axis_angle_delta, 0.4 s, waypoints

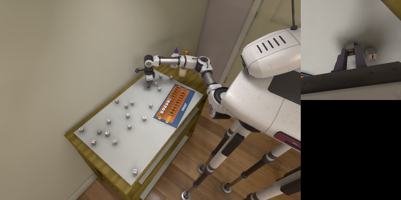R 788 -50 43, 0 0 -100, 74 -67 0, 19. Base. Camera 191 680 967, 40 -51 -76, -78 -63 1

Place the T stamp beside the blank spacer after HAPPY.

position: -0.8 -0.6 4.0; rotation: 0.00 0.00 -1.00 4.7; gripper: 0.0
base: -0.1 0.0 0.0
